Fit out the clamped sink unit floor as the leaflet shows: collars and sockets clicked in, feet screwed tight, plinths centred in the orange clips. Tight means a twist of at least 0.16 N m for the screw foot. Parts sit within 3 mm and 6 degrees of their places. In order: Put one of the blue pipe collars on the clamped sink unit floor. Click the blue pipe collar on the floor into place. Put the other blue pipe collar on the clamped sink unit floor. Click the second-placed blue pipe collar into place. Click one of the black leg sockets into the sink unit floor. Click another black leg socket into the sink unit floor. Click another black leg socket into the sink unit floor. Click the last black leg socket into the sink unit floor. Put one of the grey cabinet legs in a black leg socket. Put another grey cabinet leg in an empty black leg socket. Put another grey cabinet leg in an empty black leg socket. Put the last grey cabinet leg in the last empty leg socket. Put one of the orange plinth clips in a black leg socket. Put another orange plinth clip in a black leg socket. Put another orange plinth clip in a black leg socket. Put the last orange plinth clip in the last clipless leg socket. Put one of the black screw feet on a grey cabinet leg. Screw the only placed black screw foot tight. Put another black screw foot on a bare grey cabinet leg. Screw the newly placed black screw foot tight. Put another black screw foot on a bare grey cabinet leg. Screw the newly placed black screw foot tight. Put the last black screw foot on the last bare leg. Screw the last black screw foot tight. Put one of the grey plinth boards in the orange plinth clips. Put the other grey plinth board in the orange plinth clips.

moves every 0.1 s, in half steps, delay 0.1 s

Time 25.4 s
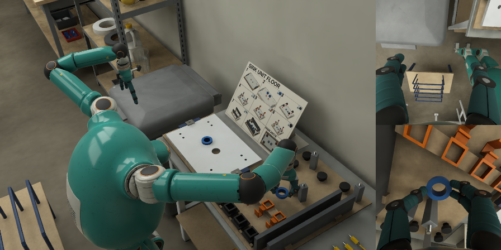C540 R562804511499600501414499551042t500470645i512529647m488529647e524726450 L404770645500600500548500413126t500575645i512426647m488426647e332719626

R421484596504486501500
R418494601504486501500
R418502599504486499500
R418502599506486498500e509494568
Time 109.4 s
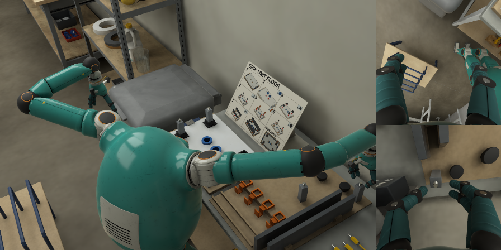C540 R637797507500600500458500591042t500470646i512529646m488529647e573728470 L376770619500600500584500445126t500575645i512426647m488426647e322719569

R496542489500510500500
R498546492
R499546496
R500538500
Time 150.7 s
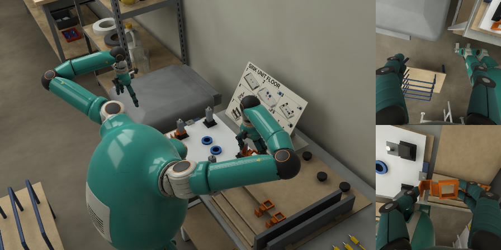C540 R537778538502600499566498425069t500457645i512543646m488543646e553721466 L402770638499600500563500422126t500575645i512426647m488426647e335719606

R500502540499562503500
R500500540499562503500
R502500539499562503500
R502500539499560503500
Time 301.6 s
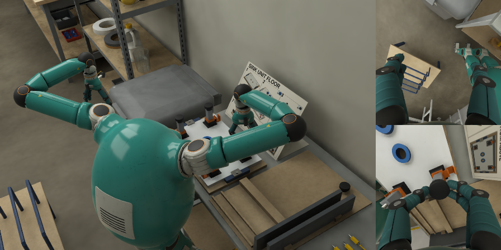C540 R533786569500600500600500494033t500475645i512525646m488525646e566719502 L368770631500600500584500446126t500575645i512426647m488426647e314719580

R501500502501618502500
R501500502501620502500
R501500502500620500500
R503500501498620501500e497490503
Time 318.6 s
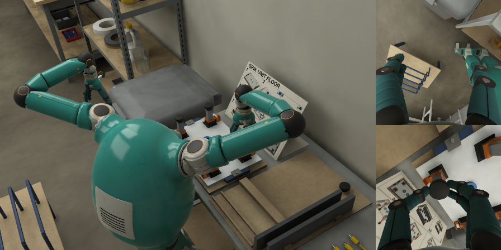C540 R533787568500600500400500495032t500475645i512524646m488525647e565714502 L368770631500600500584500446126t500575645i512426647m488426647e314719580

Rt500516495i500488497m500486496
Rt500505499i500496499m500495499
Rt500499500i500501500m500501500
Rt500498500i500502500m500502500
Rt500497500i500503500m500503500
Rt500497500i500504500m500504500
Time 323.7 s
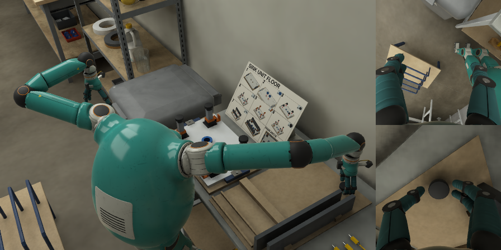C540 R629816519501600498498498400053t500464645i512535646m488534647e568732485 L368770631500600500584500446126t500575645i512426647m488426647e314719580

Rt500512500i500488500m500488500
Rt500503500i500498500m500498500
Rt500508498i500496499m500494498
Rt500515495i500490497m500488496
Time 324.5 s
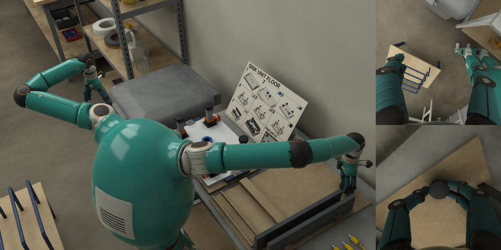C540 R629816519501600498498498400032t500475645i512525646m488525646e568732485 L368770631500600500584500446126t500575645i512426647m488426647e314719580

hold
R500490500
R500476500
R500456500
R500436500
R500414500
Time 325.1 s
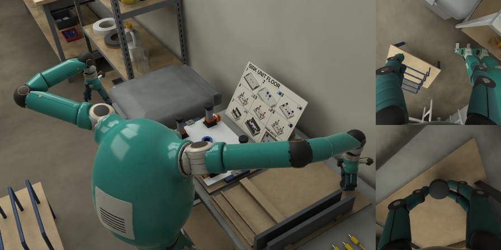C540 R629809519501600498498498400032t500475645i512525646m488525646e567729483 L368770631500600500584500446126t500575645i512426647m488426647e314719580

R498404501
R498410501
R499426498
R502450499
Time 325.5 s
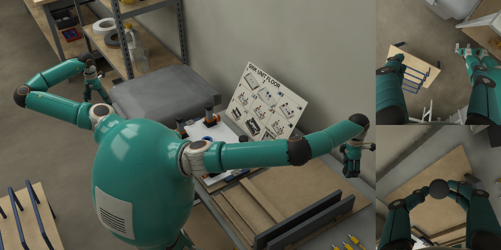C540 R629790519501600499498499400032t500475645i512525646m488525646e565724481 L368770631500600500584500446126t500575645i512426647m488426647e314719580

R500470500
hold
R500496500
hold
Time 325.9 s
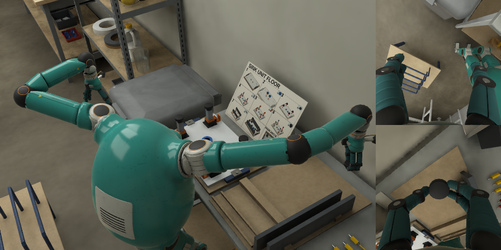C540 R629784519501600499498499400032t500475645i512525646m488525646e565723481 L368770631500600500584500446126t500575645i512426647m488426647e314719580

hold
B499501496
B497504483
B494508465
B491513450
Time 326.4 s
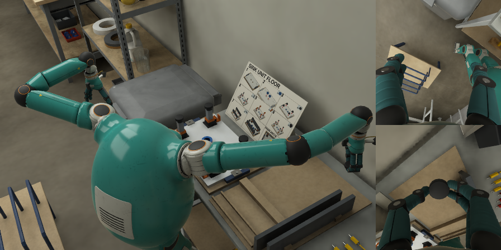C540 R628784515501600498496498400032t500475645i512525646m488525646e563723478 L369770633499600500583500444126t500575645i512426647m488426647e314719583

B490515440
B489516436
B490515439
B491513447
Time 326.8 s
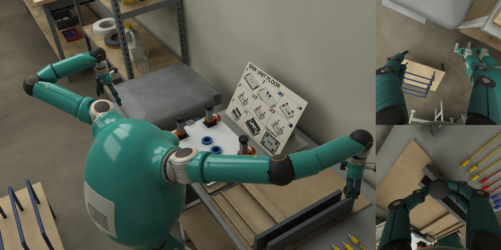C540 R616784482501600498479498402032t500475645i512525646m488525646e546723457 L381770642500600500572500431126t500575645i512426647m488426647e319719602

B493510460
B496506477
hold
hold
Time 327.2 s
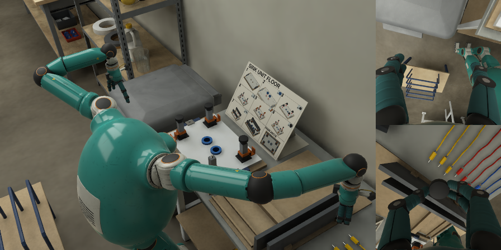C540 R604784460500600498467499406032t500475645i512525646m488525646e531723443 L390770648500600500563500422126t500575645i512426647m488426647e324719616

hold
hold
hold
hold
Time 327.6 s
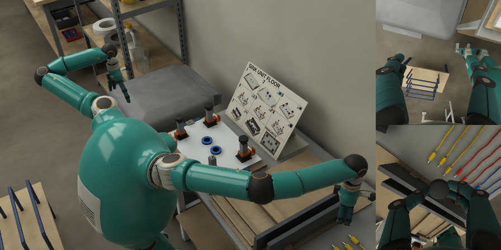C540 R605784460500600498467498406032t500475645i512524646m488525646e532723443 L391770648499600500563500423126t500575645i512426647m488426647e324719616

hold
R488500510500496500500
R474498523500492500500
R455496537500488500500
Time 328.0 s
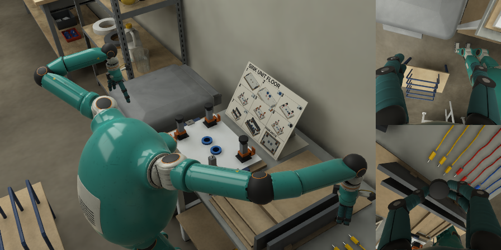C540 R604784461500600498468498405032t500475645i512524646m488525646e531723443 L391770648499600500563500423126t500575645i512426647m488426647e324719616

R439496553500484500500
R421494569500480500500
R407494579501476502500
R402494583501472502500
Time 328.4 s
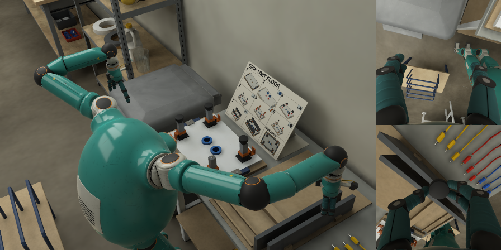C540 R591783472501600498479498402032t500475645i512525646m488525646e525720436 L391770648500600500563500423126t500575645i512426647m488426647e324719616

R401494585501472502500
R401492585501472502500
R401492585501472504500
R399494586501474504500
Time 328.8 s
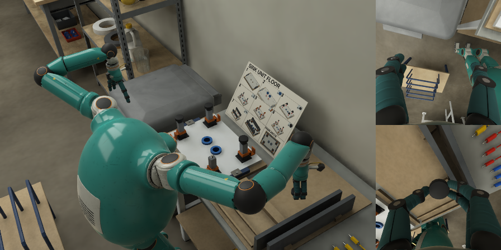C540 R569782490501600498500498400032t500475645i512525646m488525646e522719432 L391770648500600500563500423126t500575645i512426647m488426647e324719616

R399496586501474502500
R401494585501472502500e523488535
R401494585501472502500
R401492585501472502500
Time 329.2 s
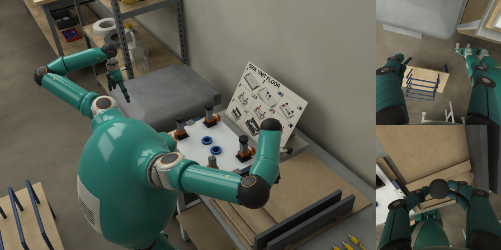C540 R545780510501600498523498403032t500475645i512525646m488525646e528717440 L391770648500600500563500423126t500575645i512426647m488426647e324719616

R401494585501474502500
R401494585501474502500
R401494585501472502500e538480601
R401494585501472502500e531474612
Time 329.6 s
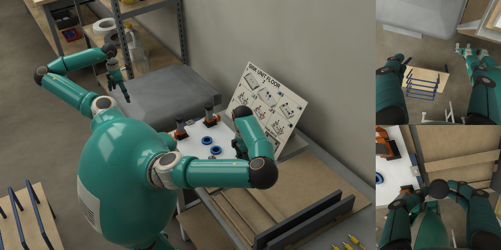C540 R523779529501600498542498409032t500475645i512525646m488525646e536714460 L391770648499600500563500423126t500575645i512426647m488426647e324719616

R402494583501474502500e522478623
R412494574501476502500e512484613
R429498560501480502500e503486596
R454508540501488502500
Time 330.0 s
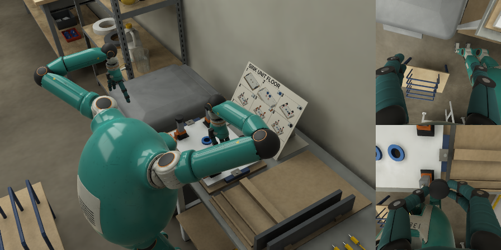C540 R505778544501600498557498418032t500475645i512525646m488525646e539710480 L391770648500600500563500423126t500575645i512426647m488426647e324719616

R477516520501494502500
R492514507
R498510501
R502504499
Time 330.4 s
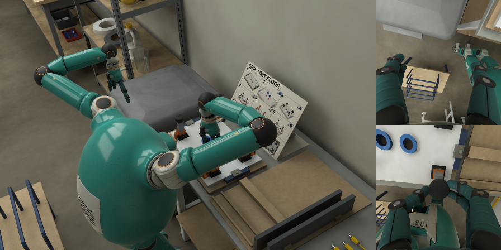C540 R498780550500600498562498422032t500475645i512525646m488525646e539710490 L391770648499600500563500423126t500575645i512426647m488426647e324719616

R502502499
hold
R500502500
hold
hold
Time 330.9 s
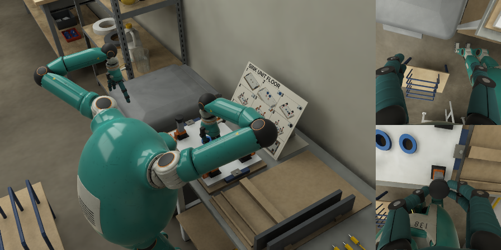C540 R498781550500600499562499422032t500475645i512525646m488525646e539711489 L391770648500600500563500423126t500575645i512426647m488426647e324719616

hold
R500504500
R498510501501500502500
R498512501
R500510500
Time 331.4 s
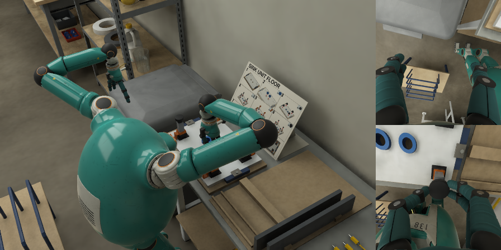C540 R498782550499600499562500422032t500475645i512525646m488525646e540711490 L391770648500600500563500423126t500575645i512426647m488426647e324719616

R502508499
R500508500
R500508500
R500506500
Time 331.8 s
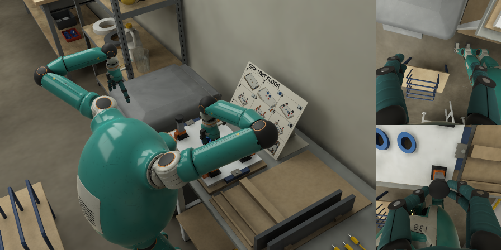C540 R498784550499600499562500422032t500475645i512525646m488525646e540713490 L391770648500600500563500423126t500575645i512426647m488426647e324719616

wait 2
R500500500
hold
R500502500
R500504500
R500508500
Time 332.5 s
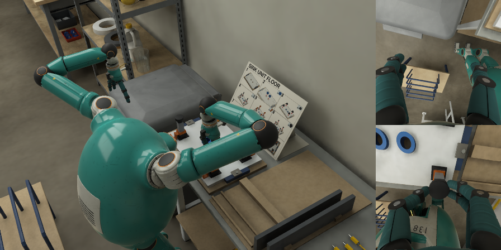C540 R498785550499600499562499422032t500475645i512525646m488525646e540713490 L391770648500600500563500423126t500575645i512426647m488426647e324719616

hold
R500504500500508500500
R500504500500546500500
R502504499500586500500e497488497
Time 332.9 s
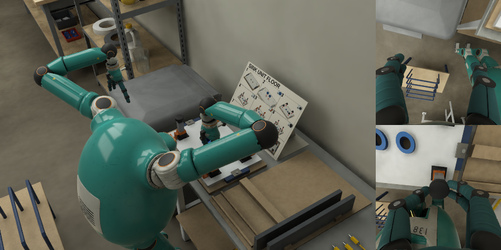C540 R498785550500600499561499420032t500475645i512524646m488525646e540713490 L391770648500600500563500423126t500575645i512426647m488426647e324719616

R502504499500606500500
R502504499500610500500
R502504499502610499500e493486498
R502504499502612499500
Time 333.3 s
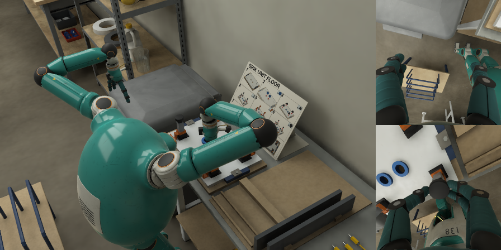C540 R498786550500600499494499400032t500475645i512524646m488525646e540711490 L391770648500600500563500423126t500575645i512426647m488426647e324719616

R502504499500612500500e493482498
R502504499501610502500
R502504499500610500500
R502504499500612500500t500518494i500485495e492482500
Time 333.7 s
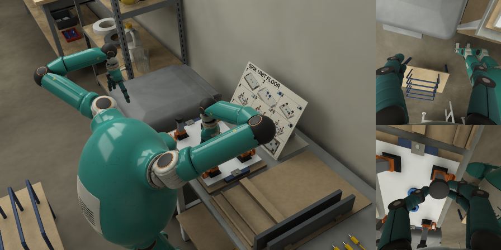C540 R498786550500600500423500436032t500475645i512524646m488525646e538707489 L391770648500600500563500423126t500575645i512426647m488426647e324719616

R502504499500612500500
R502504499500610500500
R501504497500610500500
R501504497500604500500t500514496i500489497m500488497e490482501
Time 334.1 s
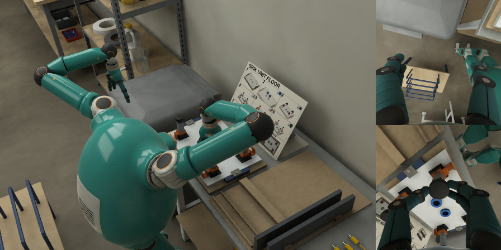C540 R498786549500600500401500512032t500475645i512524646m488525646e536704490 L391770648500600500563500423126t500575645i512426647m488426647e324719616

R500504500500566500500t500505499i500496499m500496499
R500504500500524500500t500499500i500501500m500501500
Rt500498500i500502500m500502500
R502504499500502500500t500497500i500503500m500503500
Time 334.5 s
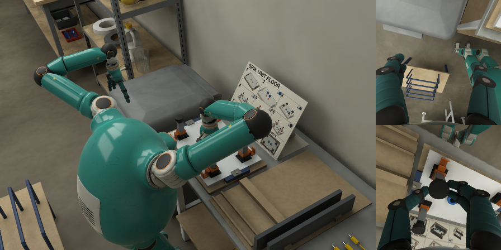C540 R498786549500600500418500558034t500474645i512525646m488526646e535701490 L391770648500600500563500423126t500575645i512426647m488426647e324719616

Rt500496500i500504500m500504500
R500500500t500496500i500505500m500504500
Rt500497500
Ri500502501
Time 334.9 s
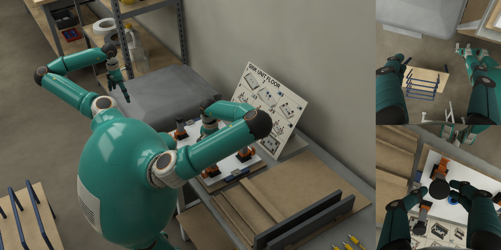C540 R498786549500600500419500558043t500470645i512530646m488530647e535701490 L391770648500600500563500423126t500575645i512426647m488426647e324719616

hold
hold
R500500500500450500500
R500500500500402500500
R501500502499384498500e510514499
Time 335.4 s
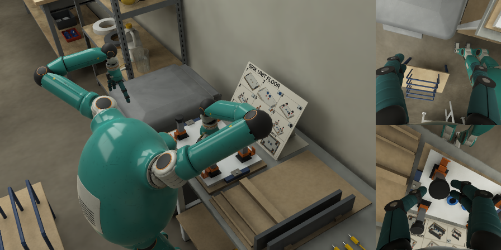C540 R498786549500600500411500546046t500468645i512532647m488531647e535702489 L391770648500600500563500423126t500575645i512426647m488426647e324719616

R501500502499382498500
R499500503499382498500
R499500503500382500500e508516500
R500500500500382500500
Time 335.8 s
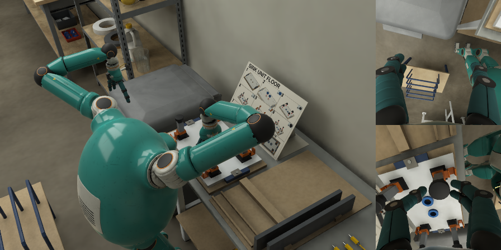C540 R498786550500600500408500462046t500468645i512532647m488531647e538706490 L391770648500600500563500423126t500575645i512426647m488426647e324719616

R500500500500382500500
R498502501500382500500e506514500
R498500501502382499500
R498500501501382497500
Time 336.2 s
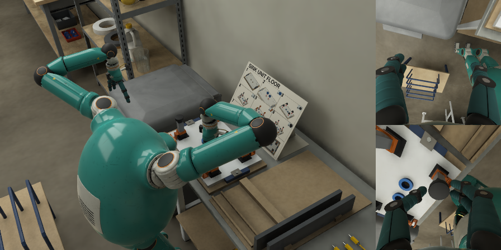C540 R498786550500600500482500402046t500468645i512532647m488531647e539710490 L391770648500600500563500422126t500575645i512426647m488426647e324719616

R499502498499382498500
R497500499500382500500e503512503
R500500500500382500500
R500498500499382498500
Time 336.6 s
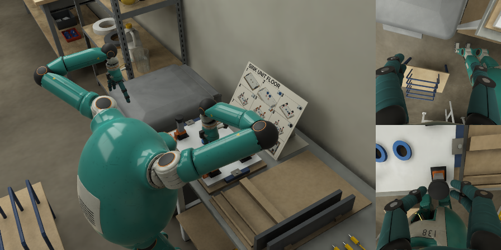C540 R498786550500600500556500417046t500468645i512532647m488531647e540713490 L391770648500600500563500423126t500575645i512426647m488426647e324719616

R499500498499382498500e506514500
R499500498500382500500
R499500498500384500500
R500500500500384500500e504512499
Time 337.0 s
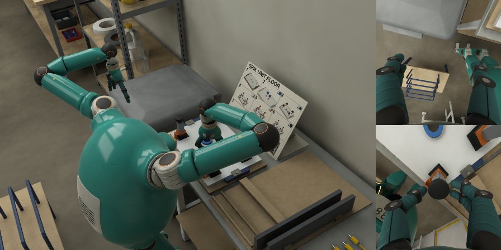C540 R498786549500600500600500491046t500468645i512532647m488531647e542717490 L391770648500600500563500423126t500575645i512426647m488426647e324719616

R500500500500382500500
R500500500500382500500
R501502497500382500500e504514499
R501500497501382497500
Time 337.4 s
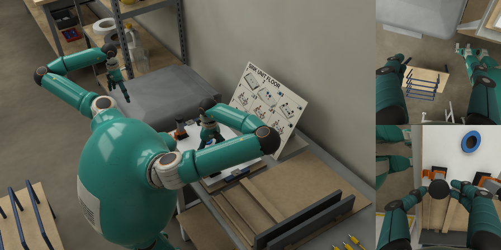C540 R498786549500600500571500571046t500468645i512532647m488531647e543720490 L391770648500600500563500423126t500575645i512426647m488426647e324719616

R502498499501382497500
R500500500500382500500e504516501
R501500502500390500500t500504500i500495500m500496500
R502500499500430500500t500505500m500495500
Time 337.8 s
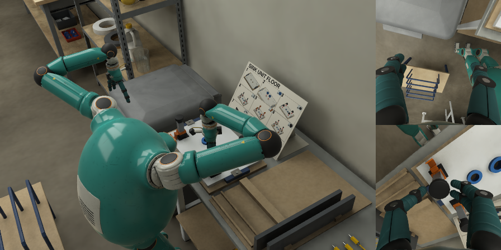C540 R498786549500600501490499600046t500468645i512532647m488531647e543723490 L391770648500600500563500423126t500575645i512426647m488426647e324719616

R500500500i500495500m500495500
Rt500505500i500495500m500495500
R500500500499500498500t500505500i500495500m500495500
Rt500502499i500498499m500498499
